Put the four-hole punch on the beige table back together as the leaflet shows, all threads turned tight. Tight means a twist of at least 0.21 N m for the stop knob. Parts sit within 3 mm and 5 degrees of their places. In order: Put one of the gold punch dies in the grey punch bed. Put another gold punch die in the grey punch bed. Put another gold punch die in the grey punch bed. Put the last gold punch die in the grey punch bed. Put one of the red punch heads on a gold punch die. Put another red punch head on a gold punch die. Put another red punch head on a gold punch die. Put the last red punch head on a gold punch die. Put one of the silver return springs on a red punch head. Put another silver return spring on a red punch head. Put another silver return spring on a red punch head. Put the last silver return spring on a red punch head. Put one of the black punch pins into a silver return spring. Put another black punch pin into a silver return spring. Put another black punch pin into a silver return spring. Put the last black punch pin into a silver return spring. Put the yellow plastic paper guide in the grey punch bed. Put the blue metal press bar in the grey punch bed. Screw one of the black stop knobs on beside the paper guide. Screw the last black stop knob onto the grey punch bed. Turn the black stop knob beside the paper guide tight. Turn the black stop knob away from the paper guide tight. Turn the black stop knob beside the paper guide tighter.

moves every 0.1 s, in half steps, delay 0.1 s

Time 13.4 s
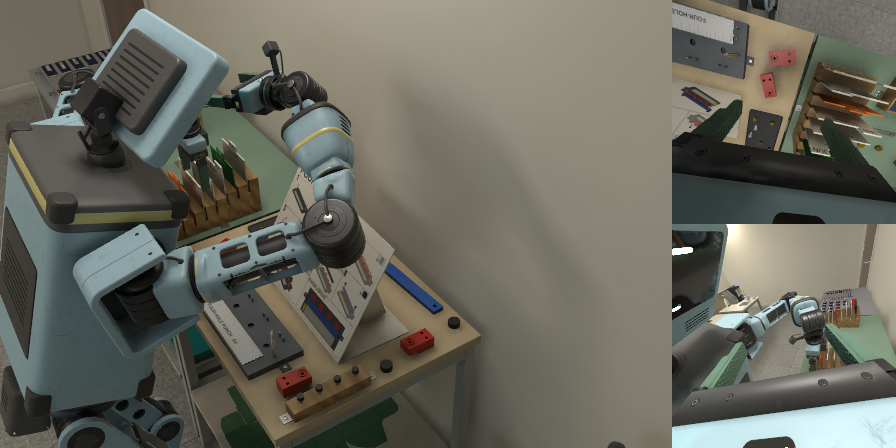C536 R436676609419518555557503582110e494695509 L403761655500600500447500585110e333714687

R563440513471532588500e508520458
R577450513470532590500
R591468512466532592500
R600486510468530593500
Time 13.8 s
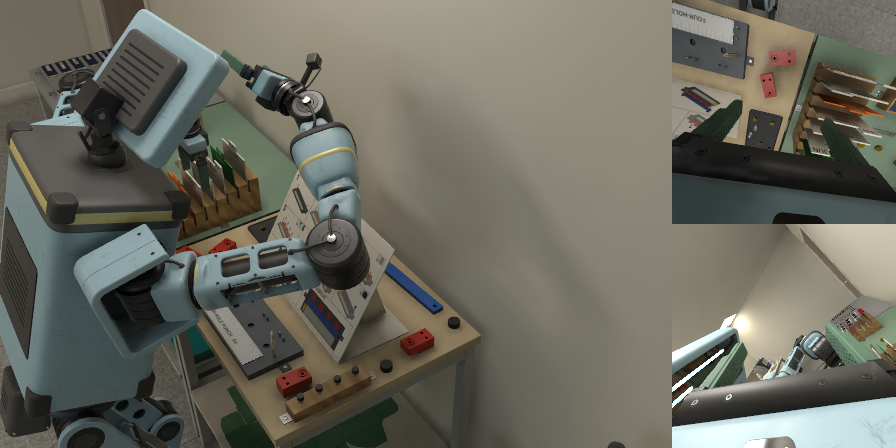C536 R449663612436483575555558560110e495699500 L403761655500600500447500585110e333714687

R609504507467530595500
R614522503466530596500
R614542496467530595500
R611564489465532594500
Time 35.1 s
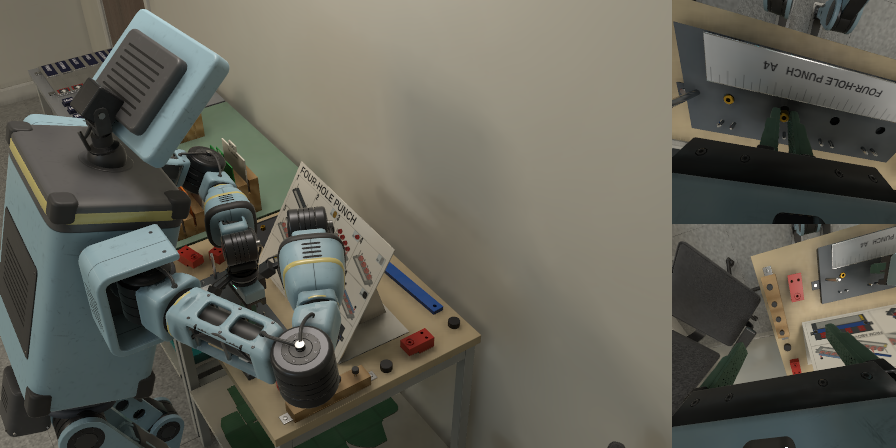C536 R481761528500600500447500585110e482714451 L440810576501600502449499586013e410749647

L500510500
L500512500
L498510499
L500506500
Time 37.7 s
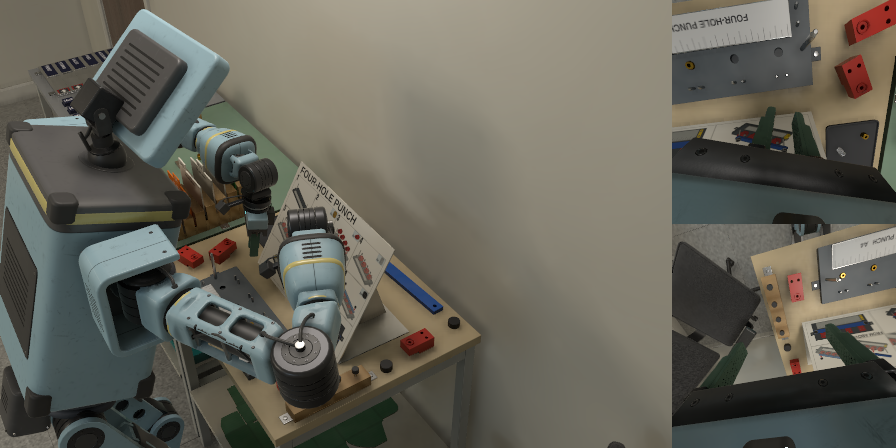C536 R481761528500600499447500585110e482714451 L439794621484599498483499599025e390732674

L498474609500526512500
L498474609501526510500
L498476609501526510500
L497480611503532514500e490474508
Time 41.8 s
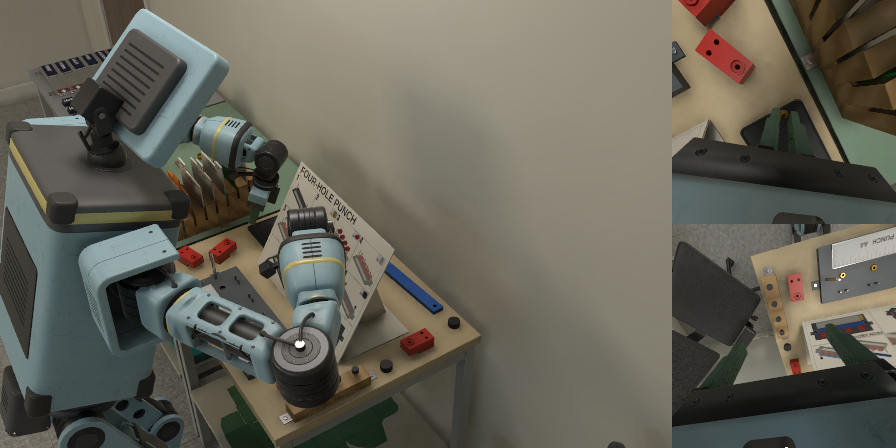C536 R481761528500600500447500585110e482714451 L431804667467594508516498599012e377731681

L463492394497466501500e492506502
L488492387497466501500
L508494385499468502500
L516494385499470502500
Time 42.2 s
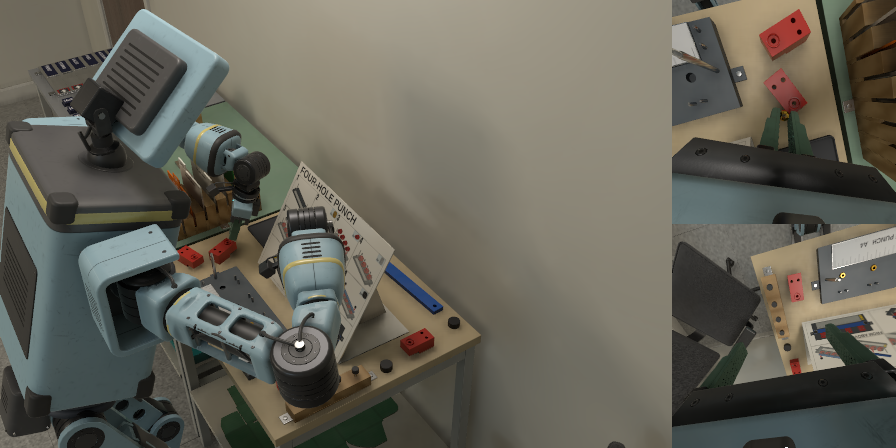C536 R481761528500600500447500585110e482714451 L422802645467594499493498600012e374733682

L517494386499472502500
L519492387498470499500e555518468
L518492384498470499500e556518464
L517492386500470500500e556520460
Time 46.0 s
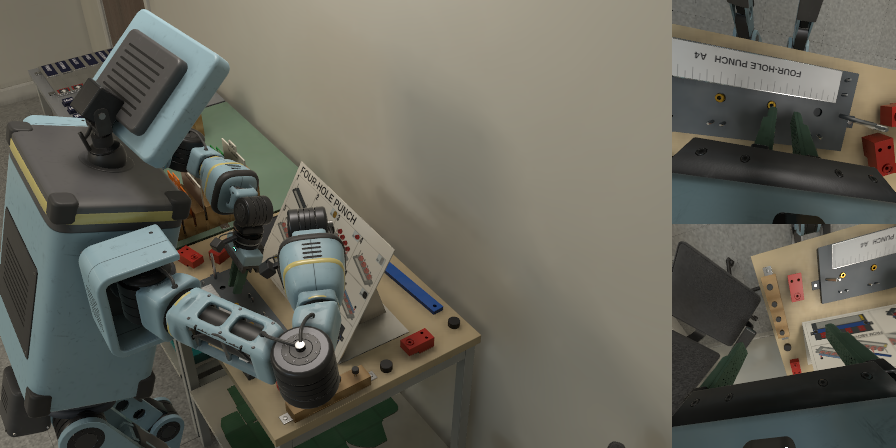C536 R481761528500600500447500585110e482714451 L428804601471595487457499590020e395745666

L484492608501534498500e452462546
L486492609502536497500
L487492612502534497500
L487492612502534497500
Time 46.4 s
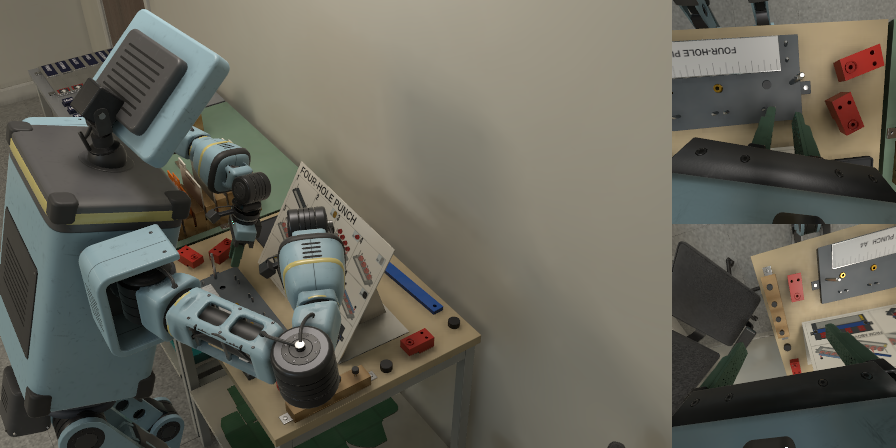C536 R481761528500600500447500585110e482714451 L425801624470595495480499598024e385737676

L489492611500536496500
L495492610499536497500
L510490608499538497500e471470517
L527490604500540496500
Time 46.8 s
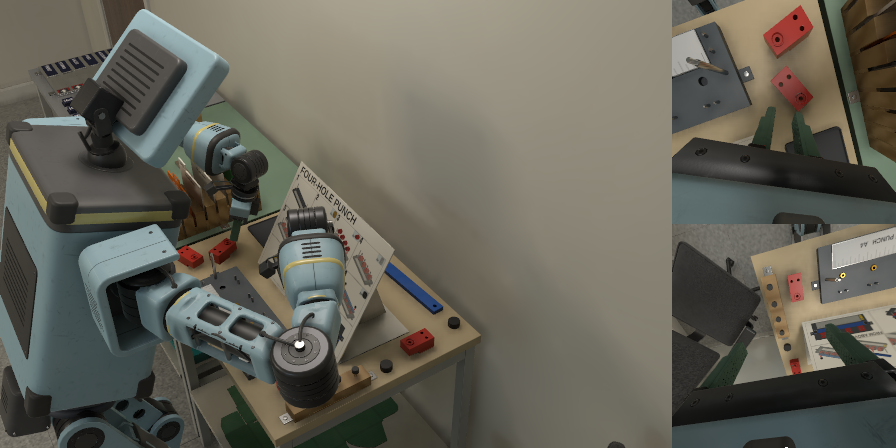C536 R481761528500600500447500585110e482714451 L424800645471596502503499600024e373732682

L547490598500538496500
L564492590500538496500
L578490579500536496500
L584492574500536496500e555488480
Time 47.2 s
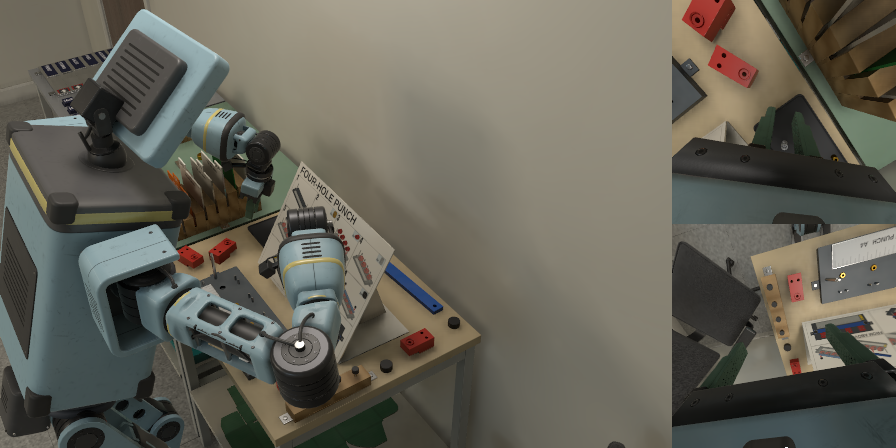C536 R481761528500600499447500585110e482714451 L435797669475596510534500594024e374728683

L586492570499536497500e561488474
L587492571498536496500e567494469
L585496567498538496500e568498463
L583500564499538494500
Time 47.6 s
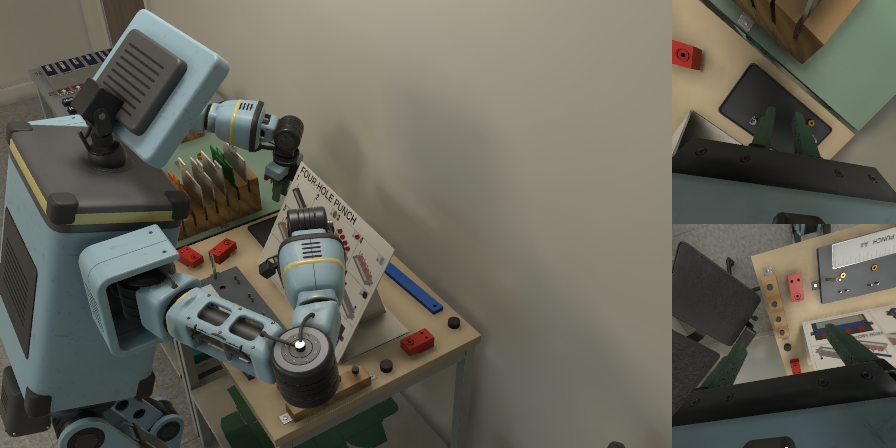C536 R481761528500600499447501585110e482714451 L453796685480597514557501582024e387726677

L563528546500526496500
L537558528501512498500
L519558512
L508538503
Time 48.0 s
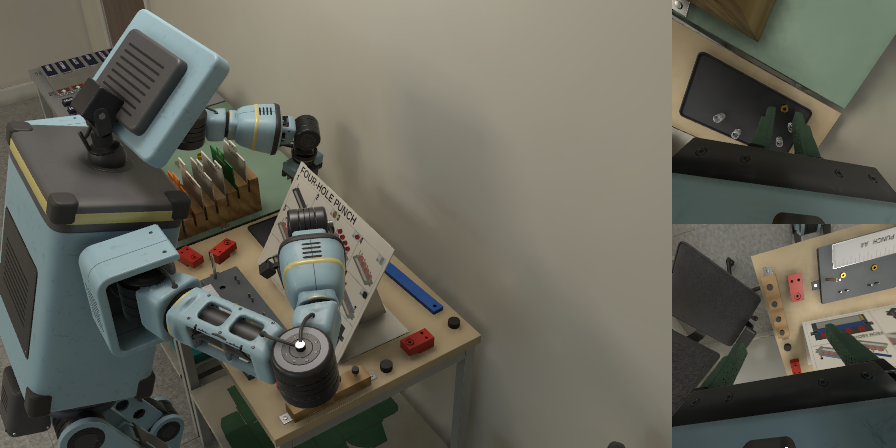C536 R481761528500600499447500585110e482714451 L464801693483597516570501572024e400730668

L502520497
hold
L501502498
hold
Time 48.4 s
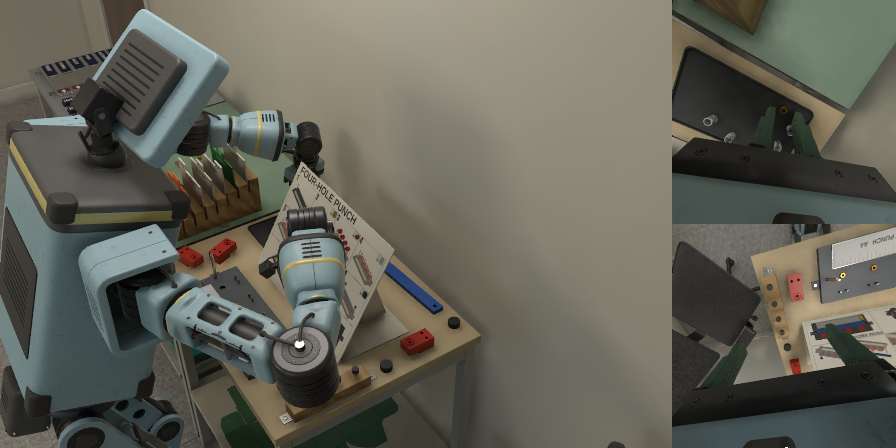C536 R481761528500600500447500585110e482714451 L465806694484597516570500571024e402732665

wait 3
L500508500
L500518500
L501530498
L500534500
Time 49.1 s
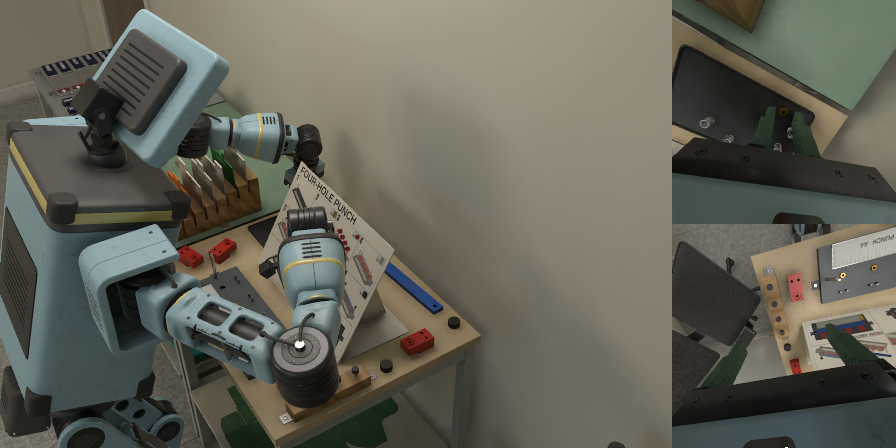C536 R481761528500600499447500585110e482714451 L465808694484597516570500571024e402734664

L500530500
L500522500
L500510500
hold
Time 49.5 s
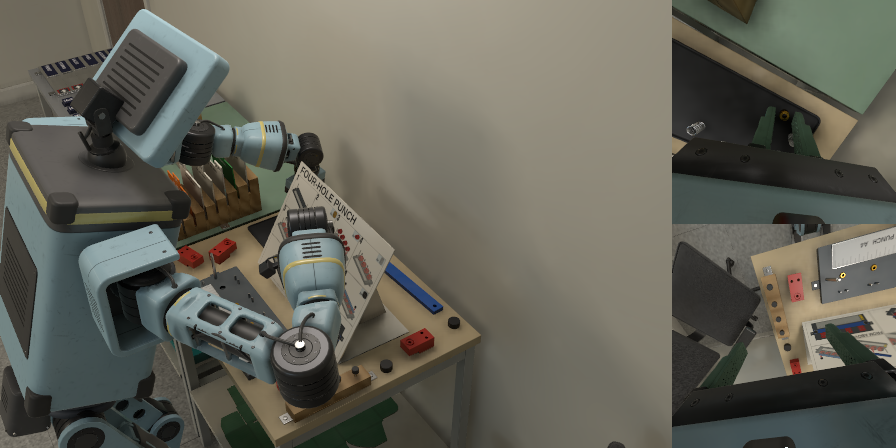C536 R481761528500600499447500585110e482714451 L465814693483597516570500571024e404737661

hold
L500500500500500500475
hold
hold
hold
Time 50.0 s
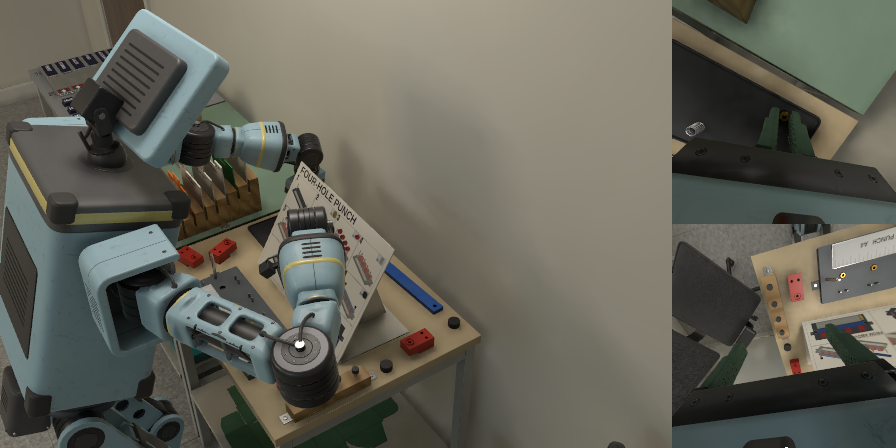C536 R481761528500600500447500585110e482714451 L465814693484597516570500571015e404737661

hold
hold
L500488500
L500470500
L498442499
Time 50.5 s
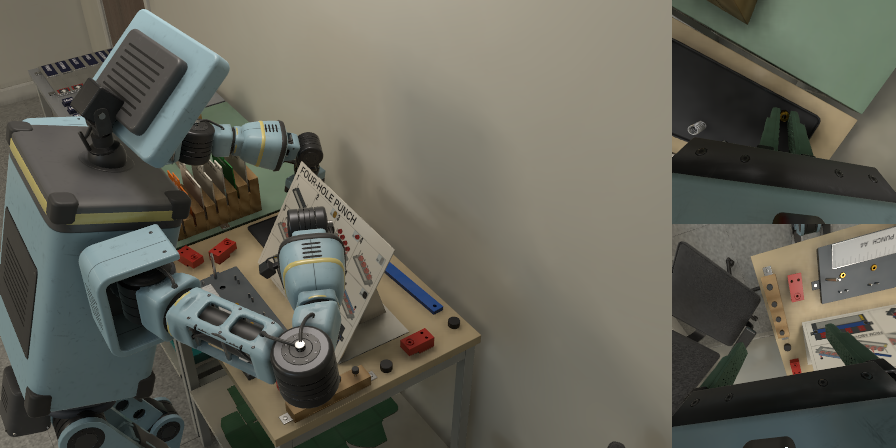C536 R481761528500600499447500585110e482714451 L465813693484597516570500571012e404737661

L494422491e470452540
L478418475500496500500e455446550
L464426456500490500500
L450450436497472501500
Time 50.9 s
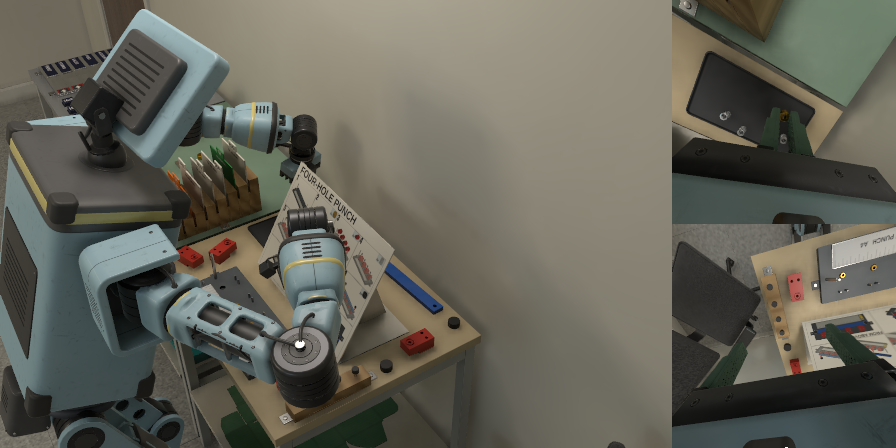C536 R481761528500600500447500585110e482714451 L462797690484597517569499573012e397728670

L438480421497452501500
L434498414497446501500
L431506410497450501500e452506524
L431510410499456502500e457506520
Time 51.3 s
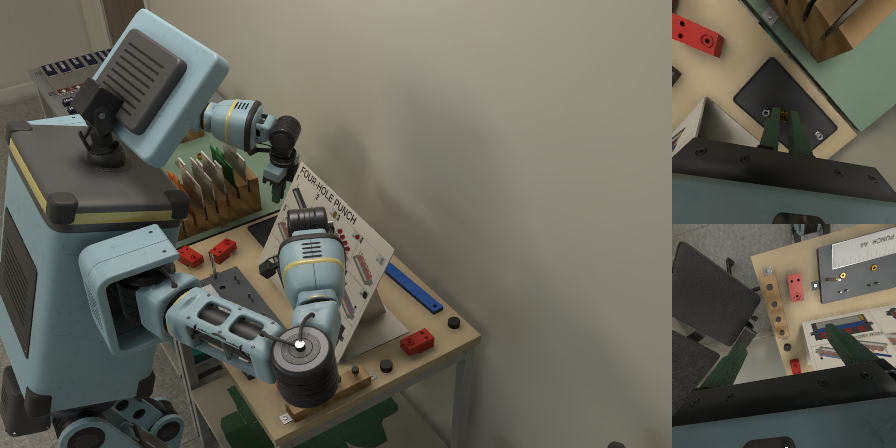C536 R481761528500600500447500585110e482714451 L449793673481598510542499591012e385725678

L431512410499456502500e459512517
L431512410497456501500e461516513
L434510409497456501500e466516509
L439512405499452502500e473518505
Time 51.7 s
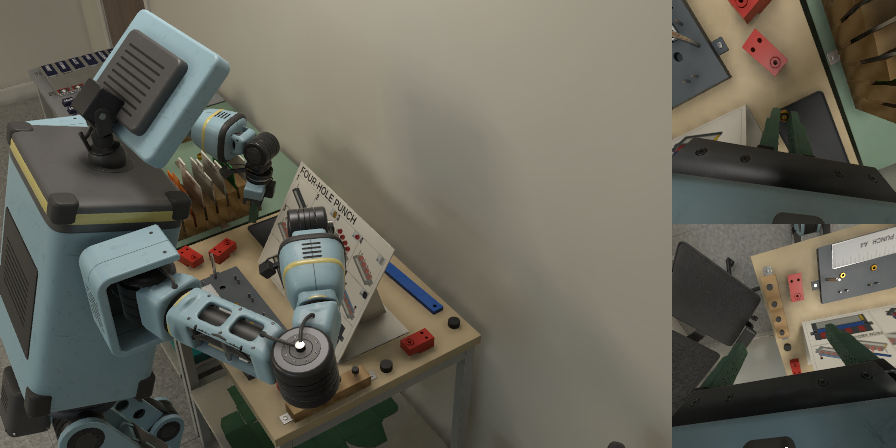C536 R481761528500600500447500585110e482714451 L434795654480598504511499599012e376727682

L446512402500450500500e483520501
L457512400500454500500e500520496
L466512396499460502500e515526491
L476510391497460501500
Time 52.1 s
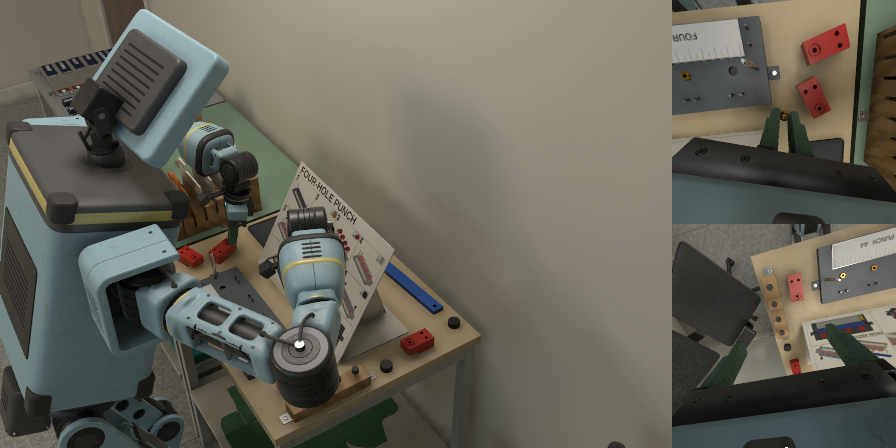C536 R481761528500600499447500585110e482714451 L423797636480598498480498598012e372731683

L484512393498458499500
L490532414500466500500
L495550440500478500500
L496550469500488500500
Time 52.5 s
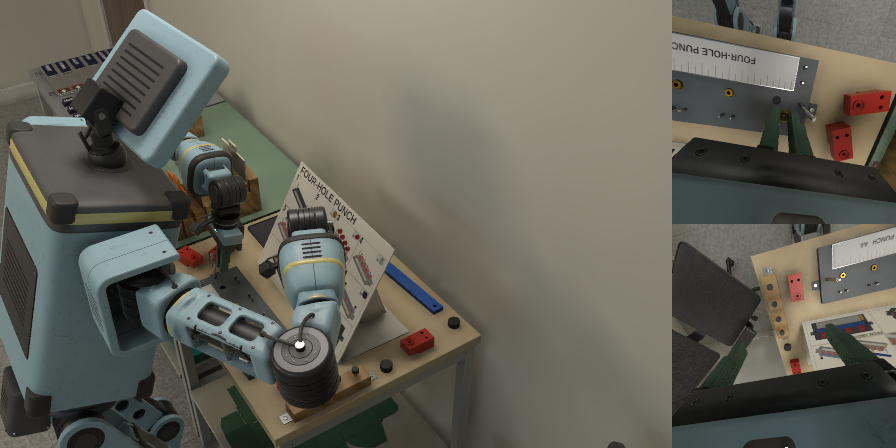C536 R481761527500600500447500585110e482714451 L419803613482598492452499588012e379739678

L498536492
L500520500
hold
hold
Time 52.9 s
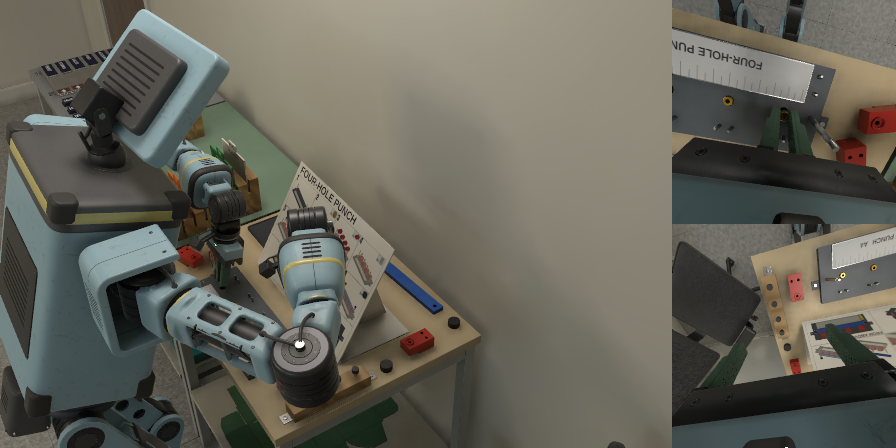C536 R481761528500600499447500585110e482714451 L418809610483598491449499586012e380744675

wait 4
L500506500
L501512498497500501500
L499514497
L500512500
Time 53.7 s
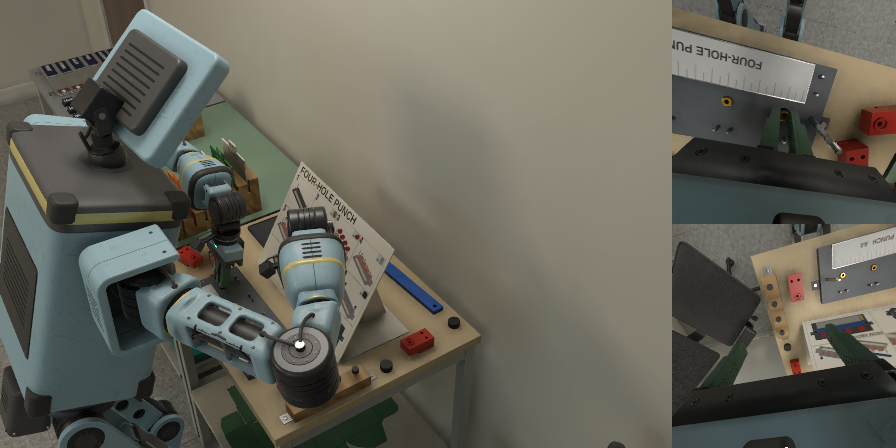C536 R481761528500600500447500585110e482714451 L419811610483598490450499586012e380745675

L500508500
hold
hold
L500500500500500500510
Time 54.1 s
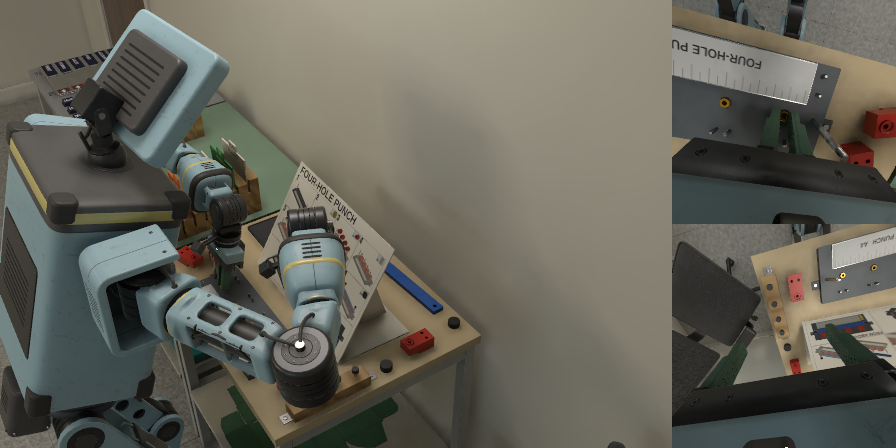C536 R481761528500600499447500585110e482714451 L419812610483598490450500586012e380746675

L500500500500500500508
hold
hold
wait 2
L498488499
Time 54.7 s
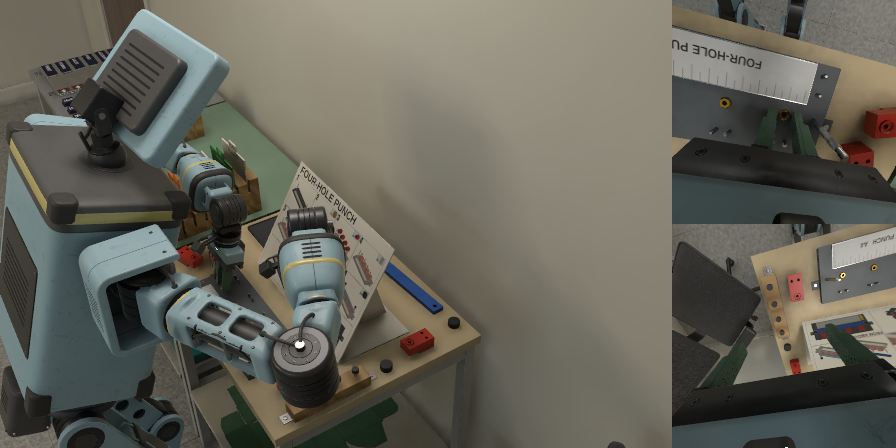C536 R481761528500600499447500585110e482714451 L419812610483598490450500586020e380746675

L498472499
L500448500e506470509
L501424503
L498408511
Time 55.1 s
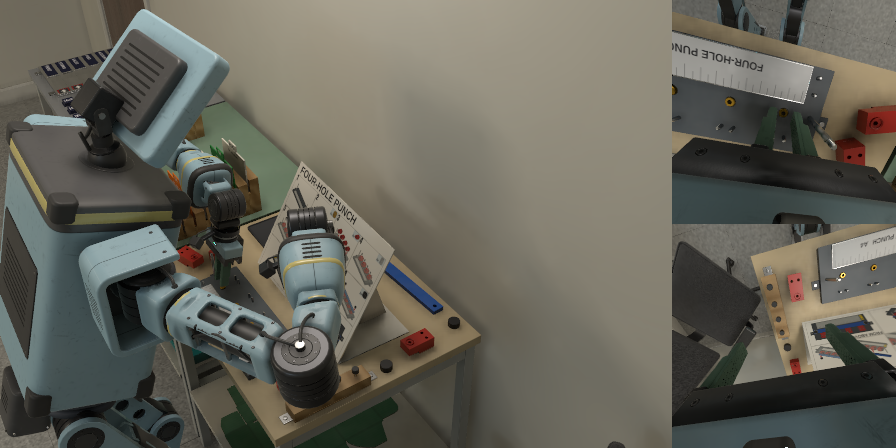C536 R481761528500600499447500585110e482714451 L418808610482598490450500586020e380743676

L495406523501498498528
L493426552504486493500
L492454580509472489500
L488488599510466488500
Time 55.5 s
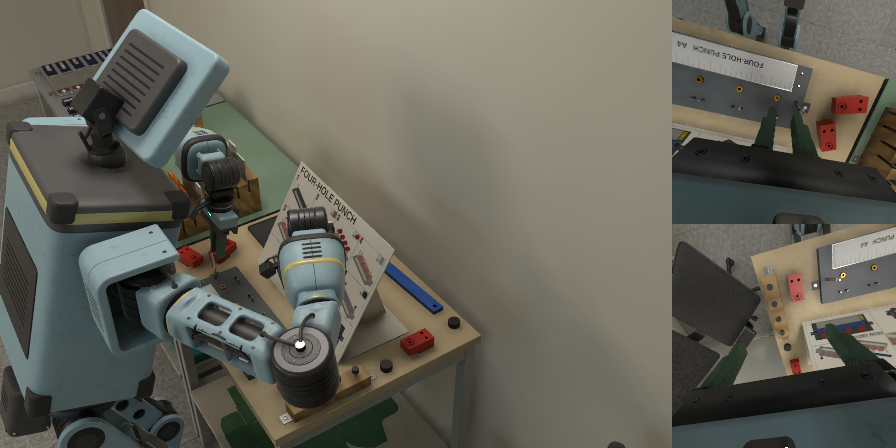C536 R481761527500600500447500585110e482714451 L418788616486599491446500584020e376733681

L486512605512466489500e403480527
L487526603515464488500e411484518
L490532600515464488500
L491550570510478492500
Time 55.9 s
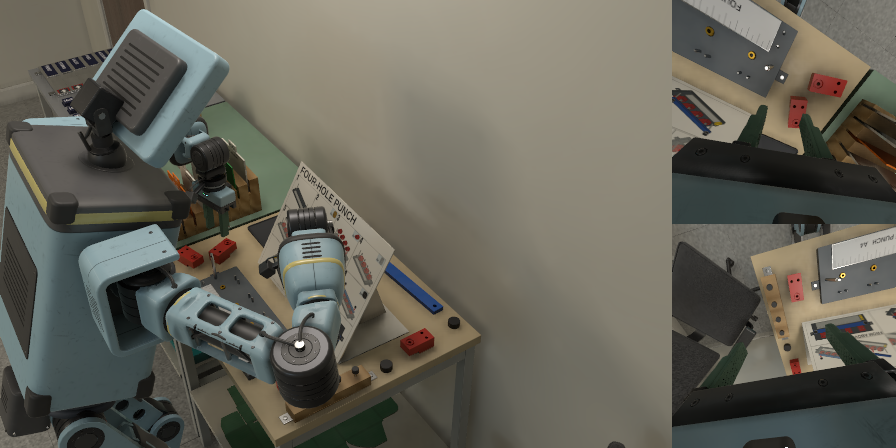C536 R481761528500600500447500585110e482714451 L415788638497600497426500567049e356728687

L493566538
L498558515
L501536503
L501516498500500500500
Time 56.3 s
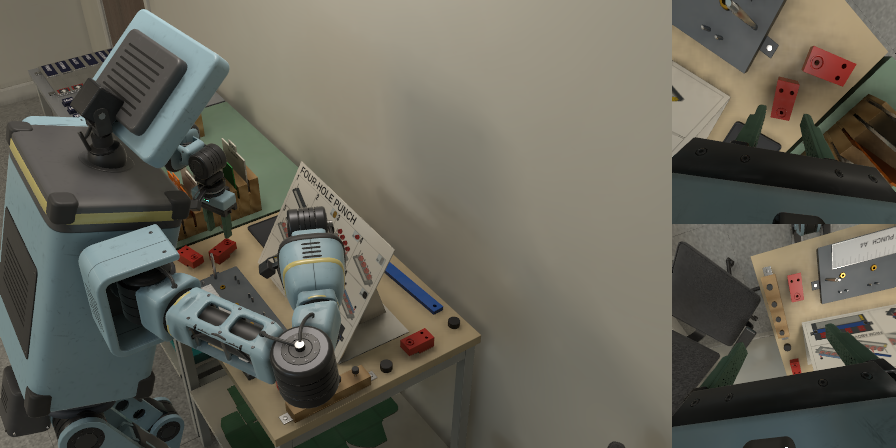C536 R481761528500600499447500585110e482714451 L414800648500600501420500560048e348731687

hold
hold
hold
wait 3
L500514500
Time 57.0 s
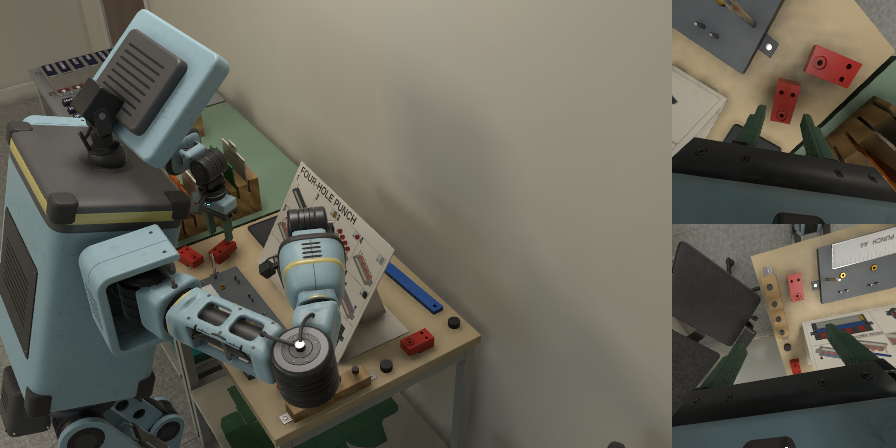C536 R481761528500600499447500585110e482714451 L414802648500600501420500560048e349732687

L498530499
L498544499
L501550498500498500500
L499546497
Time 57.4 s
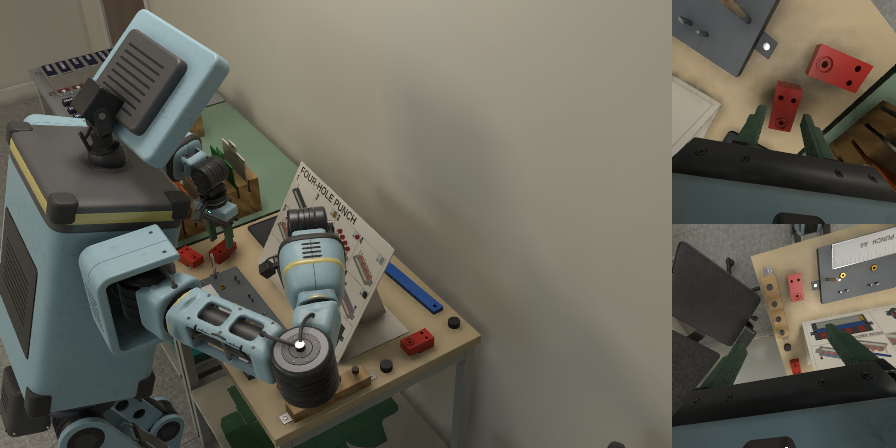C536 R481761528500600499447500585110e482714451 L414809648500600501420500560048e349735686

L500534500
hold
L500506500
L500500500
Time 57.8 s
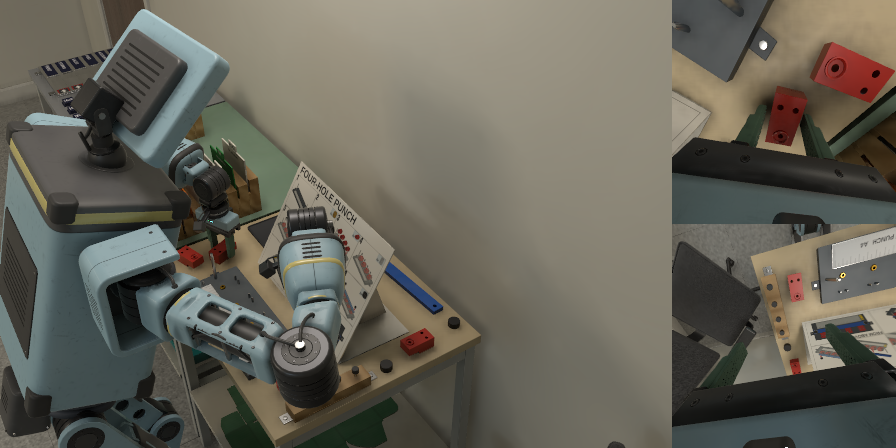C536 R481761528500600499447500585110e482714451 L414815647500600501419500559048e350738685

L500500500500500500460
L500498500500500500460
L500500500500500500460e503492502
L500500500500500500490
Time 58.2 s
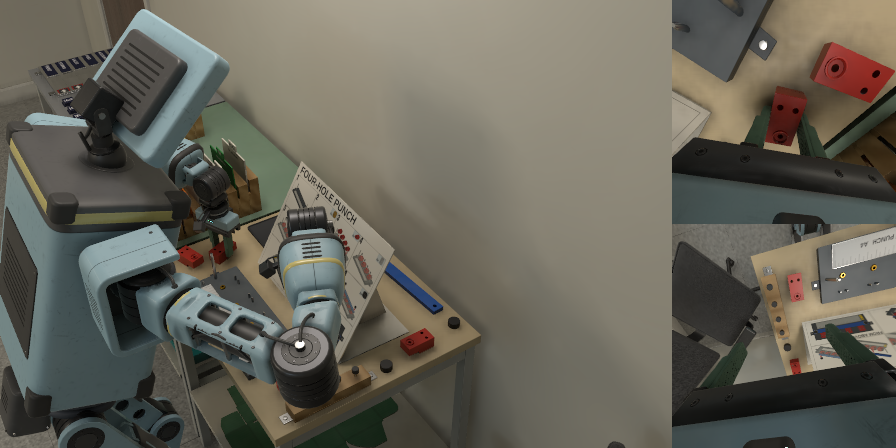C536 R481761528500600499447500585110e482714451 L414815647500600501419500559036e350738685

L500500500500500500490
L500500500500500500490
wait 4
L500488500
L501474498500502500500
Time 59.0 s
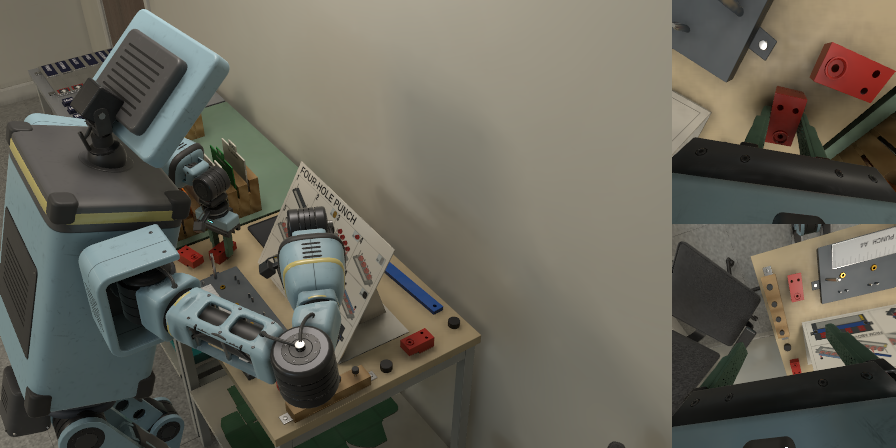C536 R481761528500600499447500585110e482714451 L414815647500600501419499559035e350737685

L506456487500508500500
L509448475500518500500
L511460474500542500500
L509480478500564500500
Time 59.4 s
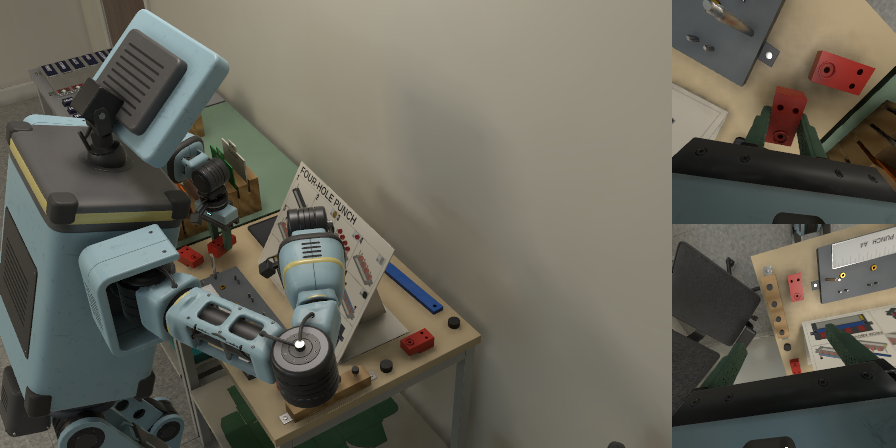C536 R481761528500600500447500585110e482714451 L415806644500600501426500567035e352735686

L509490475500574500500
L513490468502574501500e537492497
L514490462502574501500e544492497
L516490460500576500500e544494494
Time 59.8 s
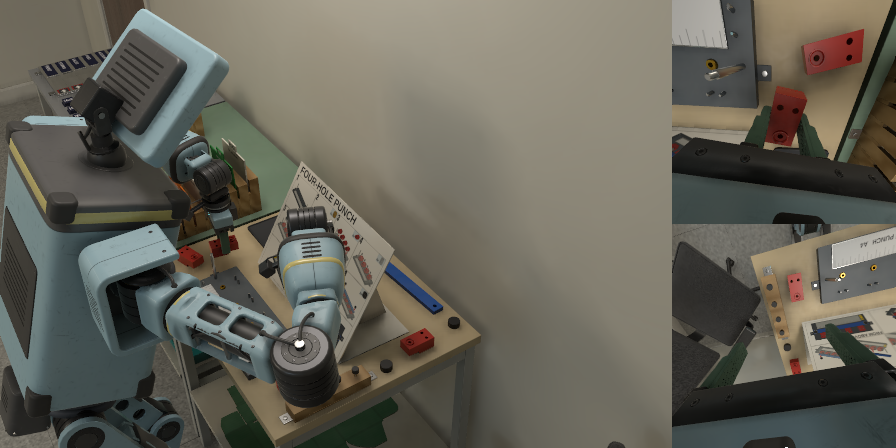C536 R481761528500600499447501585110e482714451 L417805639500600501465499594035e358734685

L514492462500576500500e542496493
L516488463500576500500e543492492
L514490462500576500500e544494490
L514488462500574500500e542492489
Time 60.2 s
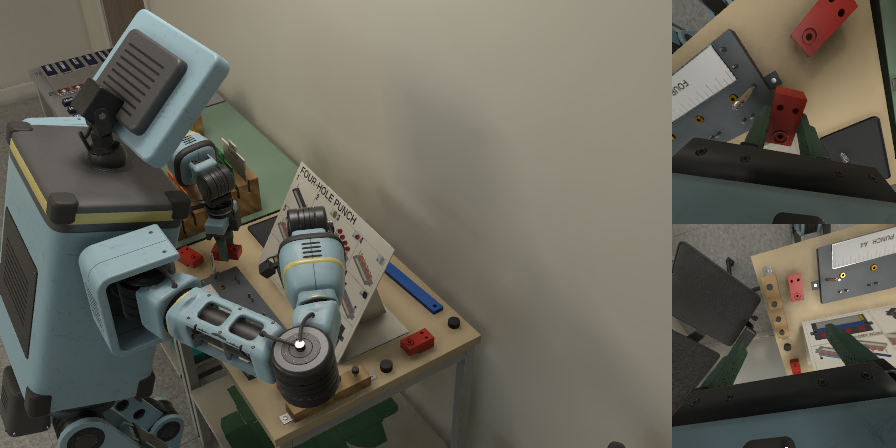C536 R481761528500600499447501585110e482714451 L421803630500600502528498596035e367733684

L514490462500574500500e543492487
L516488460500576500500e546490486
L514490462500576500500e545490485
L514488462500576500500e543488484
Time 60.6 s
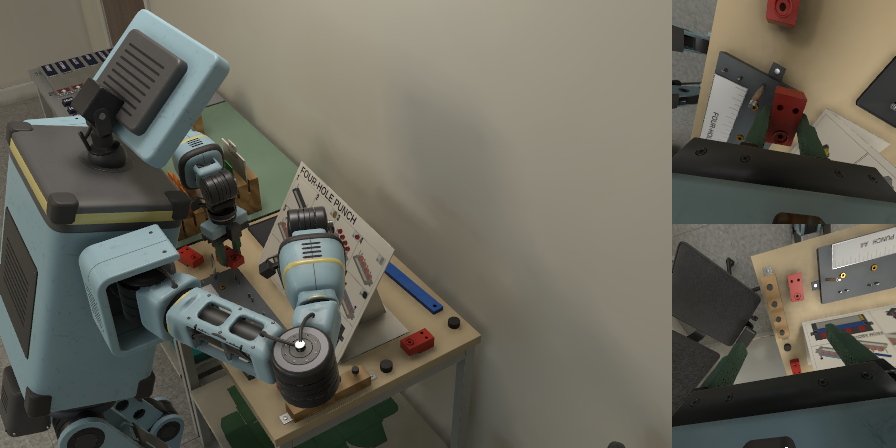C536 R481761528500600499447500585110e482714451 L424801621500600502575498566035e376731681

L514490462500574500500e544486483
L516490460500574500500e545486481
L514490462500576500500e544488478
L514488462500576500500e543486477
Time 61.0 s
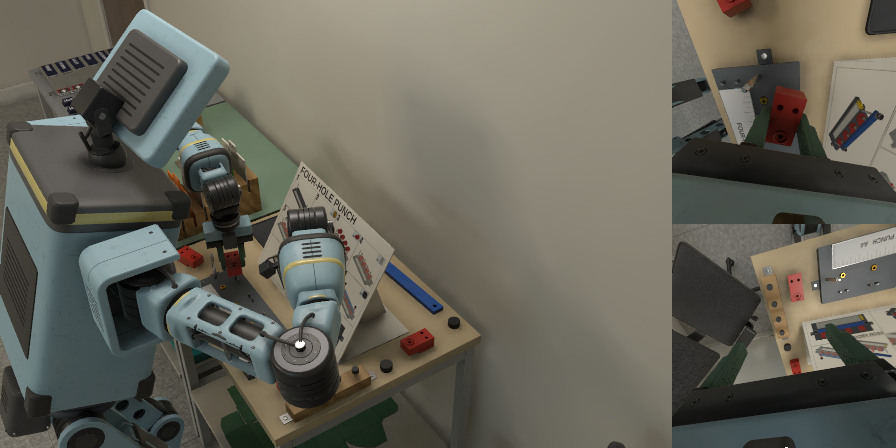C536 R481761528500600499447500585110e482714451 L427799613501600502599499515035e386728677

L514490462500576500500e541486476
L516488463500576500500e542484474
L514490462500576500500e539484475
L512490462500576500500e538486474
